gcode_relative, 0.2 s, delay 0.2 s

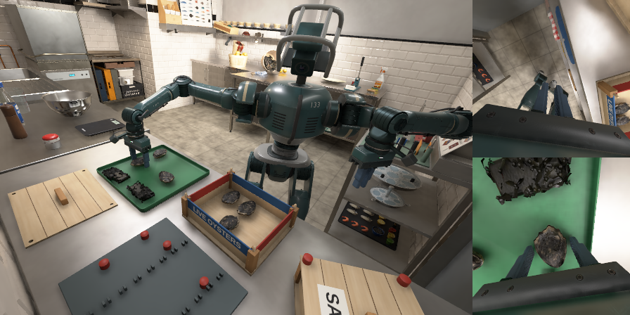R 258 -630 20, 1 0 -100, -36 -93 0, 71. L 379 202 166, 1 0 -100, 44 -90 1, 14. Base. Camera 974 -116 543, -85 -11 -51, -17 98 8

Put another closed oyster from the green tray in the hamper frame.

T1 G91 G1 X0.0 Y0.0 Z0.0 A0.0 B0.0 C0.0 S48.0
